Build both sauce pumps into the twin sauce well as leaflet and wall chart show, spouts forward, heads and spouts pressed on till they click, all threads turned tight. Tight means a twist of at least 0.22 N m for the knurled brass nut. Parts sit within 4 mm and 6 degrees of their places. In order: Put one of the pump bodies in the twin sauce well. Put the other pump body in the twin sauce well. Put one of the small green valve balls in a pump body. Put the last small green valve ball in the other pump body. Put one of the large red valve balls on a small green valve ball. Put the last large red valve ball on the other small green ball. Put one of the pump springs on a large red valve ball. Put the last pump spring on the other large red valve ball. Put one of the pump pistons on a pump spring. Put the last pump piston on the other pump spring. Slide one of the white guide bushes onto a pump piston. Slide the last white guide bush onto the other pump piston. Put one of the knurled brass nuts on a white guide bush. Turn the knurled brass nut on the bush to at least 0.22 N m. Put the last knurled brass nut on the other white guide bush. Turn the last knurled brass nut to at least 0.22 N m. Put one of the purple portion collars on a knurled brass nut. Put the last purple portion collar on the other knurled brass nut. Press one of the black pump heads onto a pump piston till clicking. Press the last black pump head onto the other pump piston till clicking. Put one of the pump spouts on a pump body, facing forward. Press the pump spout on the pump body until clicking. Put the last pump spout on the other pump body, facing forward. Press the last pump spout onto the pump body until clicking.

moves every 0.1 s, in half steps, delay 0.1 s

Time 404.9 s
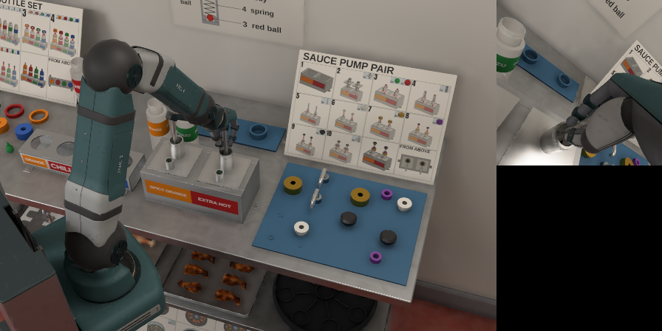C546 R477793555500600500549500587004t515535624i521553626m504556626e438675478

Rt500490499i500513499m500512500
Rt500489500i500515500m500511500
Rt500493500i500511500m500507500
Rt500499500i500504500
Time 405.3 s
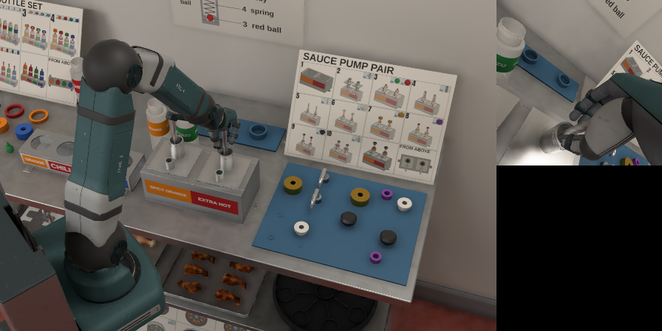C546 R477793555500600500549500587026t515526624i521566625m504567626e438675478

hold
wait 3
R500478500
R501452498t500494500i500506500m500506499
R507432492501502498500t500487500i500513500m500513499
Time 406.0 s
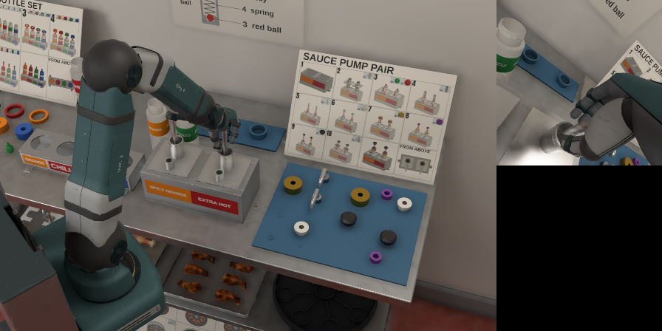C546 R477792555500600500549500587026t515526624i521567625m504568626e437674477

R517428487500506500500m500512500
R530444481500510500500
R542466471500512500500
R559496458500516500500
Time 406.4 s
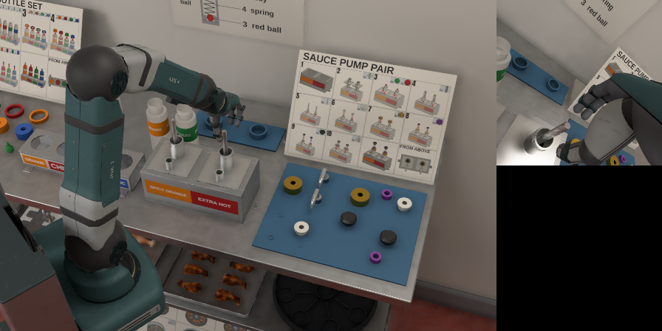C546 R480779553500600500552500586050t515514624i521580625m504580625e433670468

R573520448500520500500
R580544443500522500500
R581558441500522500500
R578566442500522500500
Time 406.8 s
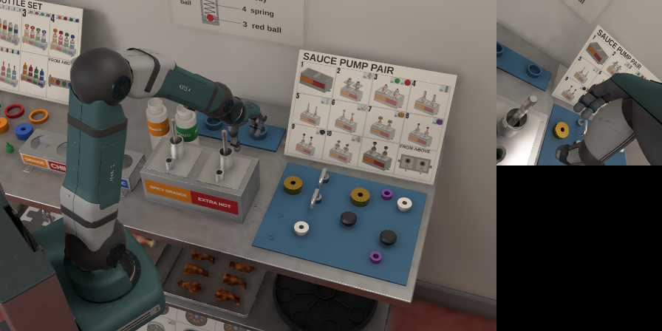C546 R493782544500600501563500578052t515513624i521580625m504580625e437671467

R578572442500522500500
R575576444498520499500
R573580448498518499500
R569584450501518498500
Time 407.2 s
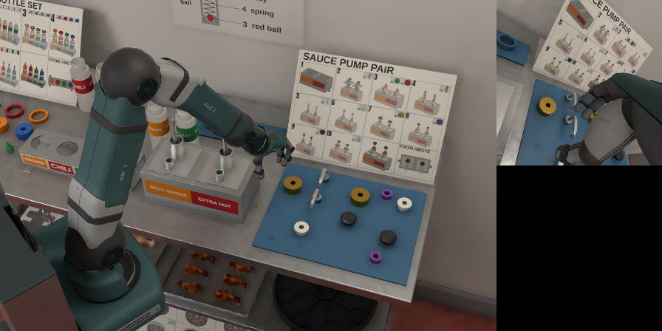C546 R508796533499600500574500567052t515513624i521580625m504580625e448675472

R566588451501518498500
R556586456501514498500
R546580465498512499500
R531564474
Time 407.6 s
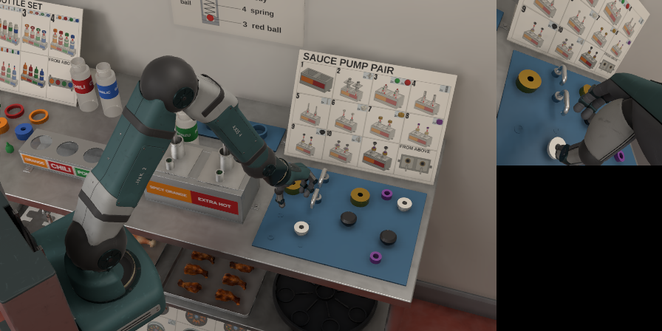C546 R520813523500600500581500558052t515513624i521580625m504580625e463684477

R519548483501504498500
R508526491501502498500
R502510497
hold
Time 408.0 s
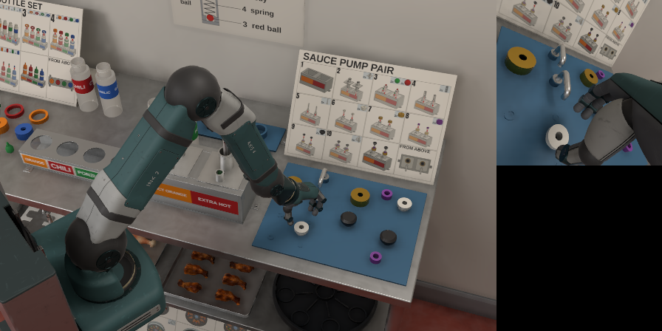C546 R524823520500600500584500555052t515513624i521580625m504580625e470691480

hold
R501524498
R501544498
R500548500
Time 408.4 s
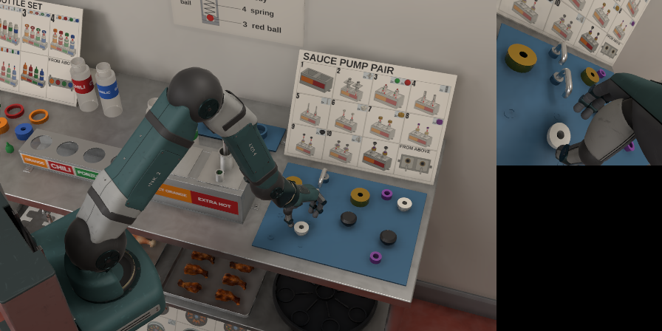C546 R524826520500600500584500555052t515513624i521580625m504580625e471692480

R502536501t500506500i500495500m500495500
R498524499
R500516500m500495500
Rt500504500i500496500m500495500
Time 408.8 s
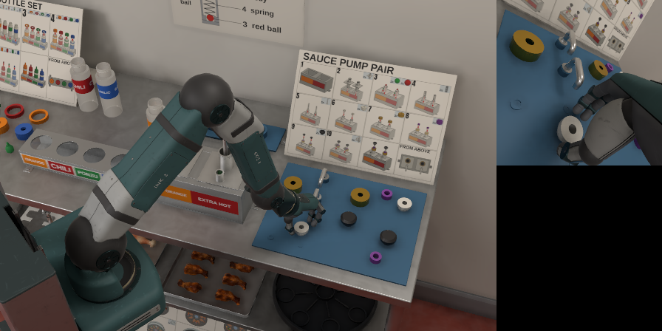C546 R524833520500600500584500555043t515518624i521576625m504576625e476698483

R500504500t500503500i500496500m500495500
R500500500t500503500i500496500m500495500
Rt500503500i500496500m500495500
Rt500503500i500496500m500495500
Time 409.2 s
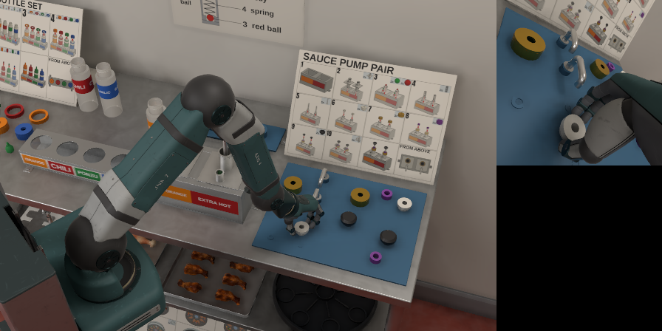C546 R524834520500600500584500555035t515521624i521572625m504571625e476699483

Rt500504500i500496500m500495500
Rt500499500i500496500m500500499
Rt500503500i500499500m500499499
Rt501508499i500497499m500497499
Rt501514497i500495498m500495499
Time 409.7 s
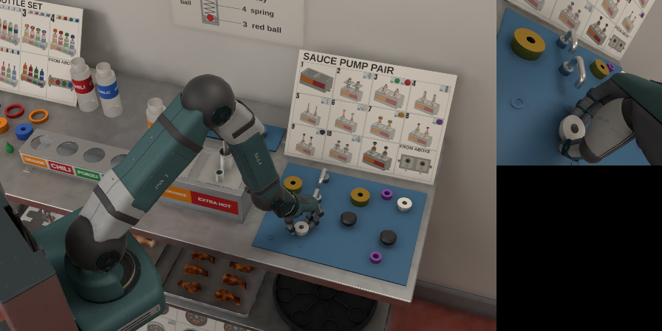C546 R524834520500600500584500555033t515520624i521569625m504568625e476699483

R500498500t501509498i500496499m500497499
R500488500t500506499i500497500
R498474499t500504499i500498500
R494452499
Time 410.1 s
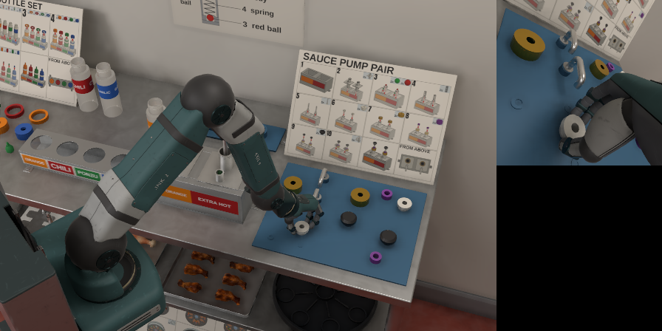C546 R524833520500600500584500555031t515523624i521569625m504569625e476698483

R486434501500498500500t500504499
R472418504500496500500m500498500
R457410507500492500500
R440410511499490502500
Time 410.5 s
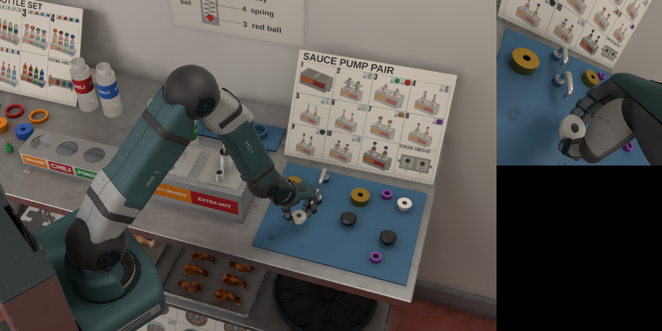C546 R523823520500600500583499556032t515522624i521569625m504568625e468689479

R431416515499488502500
R425424521499484502500
R420430525500482500500
R416434529500480500500
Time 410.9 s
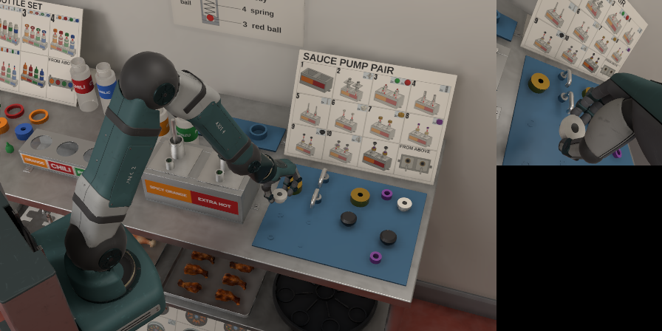C546 R509803523500600500578500563032t515522624i521569625m504568626e451677472

R414436535499480502500
R414440540499478502500
R411444545499476502500
R409448549501476503500
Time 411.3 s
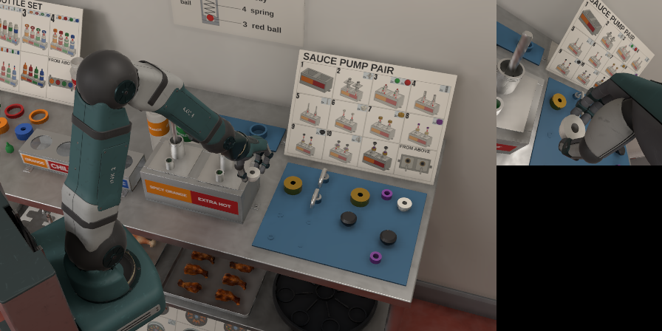C546 R492790529501600500568500574032t515522624i521569625m504568626e437670464

R410450551501474503500
R409454556501474503500
R409458560499472502500
R409462565502472501500
